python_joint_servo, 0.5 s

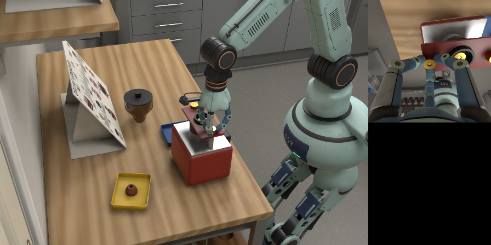R joints -8 11 108 -2 53 136, 427 55 217, 0 -1 -100, -61 -79 0, 22, tips 0 -19 146, 17 9 146, -16 10 146. Torso joints 262. Base. Camera 895 928 1002, -31 -73 -61, -92 38 2
arm.servo_j([-0.132, 0.191, 1.878, -0.035, 0.922, 2.377])
arm.gripper.move(0.022)
arm.move_thumb(0.000, -0.019, 0.146)
arm.move_index(0.017, 0.009, 0.146)
arm.move_middle(-0.016, 0.010, 0.146)
torso.move(0.262)
base.move(0.000, 0.000, 0.000)

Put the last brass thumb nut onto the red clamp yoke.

arm.servo_j([-0.130, 0.191, 1.878, -0.030, 0.920, 1.592])
arm.gripper.move(0.031)
arm.move_thumb(0.000, -0.024, 0.146)
arm.move_index(0.021, 0.012, 0.146)
arm.move_middle(-0.021, 0.012, 0.146)
